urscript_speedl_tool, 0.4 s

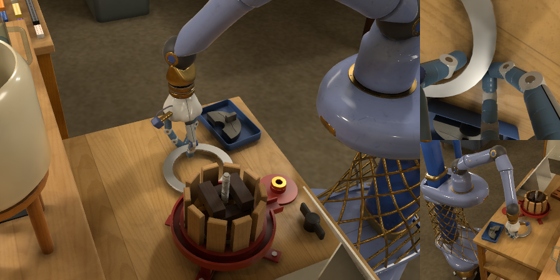R -41 827 888, 3 100 -8, -40 8 91, 19, tips 0 -38 146, 6 3 148, -7 3 148. Base. Camera 843, 2 68 74, 100 -3 0

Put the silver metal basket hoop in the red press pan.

speedl(in_tool([0.000, 0.000, 0.000, 0.00, 0.00, 0.00]), a=5)
rq_move(254)
set_thumb([0.000, 0.017, -0.001])
set_index([-0.007, -0.005, -0.005])
set_middle([0.007, -0.005, -0.005])
set_base([0.000, 0.000, 0.000])
